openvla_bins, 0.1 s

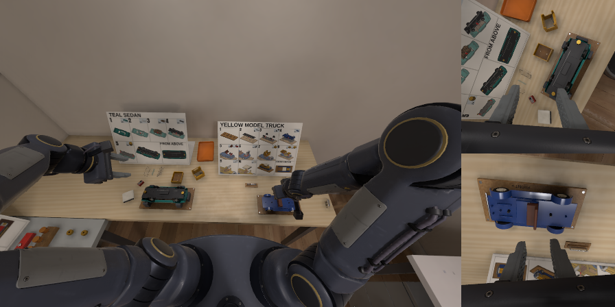R 220 176 689, 2 37 93, -99 15 -3, 31. L -370 47 558, 19 20 96, 31 92 -25, 49. Base. Camera 1583, 0 -63 -78

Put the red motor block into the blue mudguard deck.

135 126 126 127 126 120 73 123 130 139 123 124 139 114 128 128 128
